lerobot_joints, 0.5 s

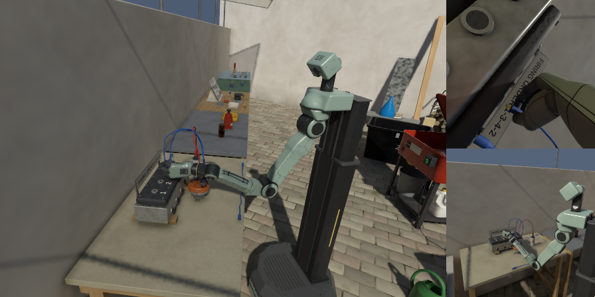R joints 0 25 94 -44 -38 -52, 818 -146 211, 46 -89 0, 89 46 1, 10, tips 19 40 149, 31 69 150, 8 70 150, -13 52 67. Torso joints 593. Base. Camera 887 1122 870, -26 -88 -40, -96 27 4
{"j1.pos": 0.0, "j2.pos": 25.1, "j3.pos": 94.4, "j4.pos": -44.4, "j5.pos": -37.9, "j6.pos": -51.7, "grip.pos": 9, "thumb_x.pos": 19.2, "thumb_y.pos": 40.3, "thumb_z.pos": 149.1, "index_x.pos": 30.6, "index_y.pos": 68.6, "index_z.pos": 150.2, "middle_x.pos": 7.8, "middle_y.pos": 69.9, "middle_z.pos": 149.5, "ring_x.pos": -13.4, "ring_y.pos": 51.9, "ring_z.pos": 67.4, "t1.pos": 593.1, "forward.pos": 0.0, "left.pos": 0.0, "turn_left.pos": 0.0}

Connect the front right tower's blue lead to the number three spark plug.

{"j1.pos": -0.1, "j2.pos": 25.0, "j3.pos": 93.9, "j4.pos": -43.7, "j5.pos": -38.2, "j6.pos": -51.2, "grip.pos": 0, "thumb_x.pos": 22.9, "thumb_y.pos": 61.1, "thumb_z.pos": 142.7, "index_x.pos": 29.2, "index_y.pos": 58.0, "index_z.pos": 146.3, "middle_x.pos": 7.3, "middle_y.pos": 60.8, "middle_z.pos": 145.5, "ring_x.pos": -13.4, "ring_y.pos": 52.1, "ring_z.pos": 67.5, "t1.pos": 593.1, "forward.pos": 0.0, "left.pos": 0.0, "turn_left.pos": 0.0}
